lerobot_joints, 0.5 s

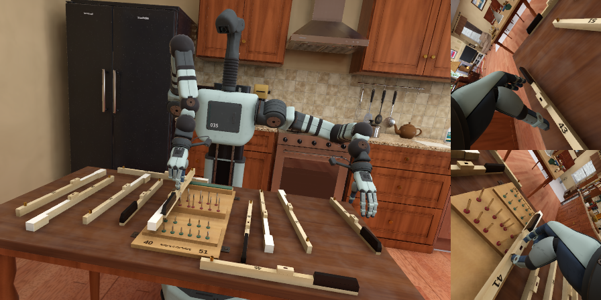R joints 143 -8 23 121 18 11 18, 473 -75 89, -6 1 -100, 100 3 -6, 20, tips 13 16 104, 12 60 105, 5 37 54, -8 31 53. L joints 142 107 50 106 67 15 -86, 405 506 69, 0 0 -100, -99 -12 0, 81, tips 13 10 103, 18 -89 104, 3 -89 105, -11 -90 102. Torso joints 685. Base. Camera 1284 152 410, -97 -11 -23, -13 99 10
{"right_j1.pos": 142.8, "right_j2.pos": -8.4, "right_j3.pos": 23.2, "right_j4.pos": 121.1, "right_j5.pos": 18.0, "right_j6.pos": 11.0, "right_j7.pos": 18.1, "right_grip.pos": 24, "right_thumb_x.pos": 12.8, "right_thumb_y.pos": 16.3, "right_thumb_z.pos": 104.3, "right_index_x.pos": 12.2, "right_index_y.pos": 60.1, "right_index_z.pos": 105.1, "right_middle_x.pos": 5.5, "right_middle_y.pos": 36.8, "right_middle_z.pos": 53.7, "right_ring_x.pos": -8.1, "right_ring_y.pos": 30.5, "right_ring_z.pos": 52.6, "left_j1.pos": 141.6, "left_j2.pos": 106.7, "left_j3.pos": 50.5, "left_j4.pos": 106.3, "left_j5.pos": 66.7, "left_j6.pos": 15.4, "left_j7.pos": -85.6, "left_grip.pos": 100, "left_thumb_x.pos": 12.6, "left_thumb_y.pos": 10.3, "left_thumb_z.pos": 103.3, "left_index_x.pos": 17.7, "left_index_y.pos": -89.0, "left_index_z.pos": 104.3, "left_middle_x.pos": 3.4, "left_middle_y.pos": -89.5, "left_middle_z.pos": 105.3, "left_ring_x.pos": -10.5, "left_ring_y.pos": -90.1, "left_ring_z.pos": 102.1, "t1.pos": 684.7, "forward.pos": 0.0, "left.pos": 0.0, "turn_left.pos": 0.0}

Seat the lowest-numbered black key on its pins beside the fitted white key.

{"right_j1.pos": 140.3, "right_j2.pos": -9.9, "right_j3.pos": 22.8, "right_j4.pos": 121.6, "right_j5.pos": 18.9, "right_j6.pos": 15.3, "right_j7.pos": 20.0, "right_grip.pos": 5, "right_thumb_x.pos": 13.4, "right_thumb_y.pos": 25.8, "right_thumb_z.pos": 102.5, "right_index_x.pos": 13.4, "right_index_y.pos": 50.9, "right_index_z.pos": 103.1, "right_middle_x.pos": 5.4, "right_middle_y.pos": 36.8, "right_middle_z.pos": 53.6, "right_ring_x.pos": -8.1, "right_ring_y.pos": 30.4, "right_ring_z.pos": 52.5, "left_j1.pos": 141.6, "left_j2.pos": 106.7, "left_j3.pos": 50.5, "left_j4.pos": 106.4, "left_j5.pos": 66.7, "left_j6.pos": 15.4, "left_j7.pos": -85.6, "left_grip.pos": 100, "left_thumb_x.pos": 12.6, "left_thumb_y.pos": 10.3, "left_thumb_z.pos": 103.3, "left_index_x.pos": 17.7, "left_index_y.pos": -89.0, "left_index_z.pos": 104.3, "left_middle_x.pos": 3.4, "left_middle_y.pos": -89.5, "left_middle_z.pos": 105.3, "left_ring_x.pos": -10.6, "left_ring_y.pos": -90.1, "left_ring_z.pos": 102.1, "t1.pos": 684.7, "forward.pos": -0.2, "left.pos": 0.1, "turn_left.pos": 0.0}
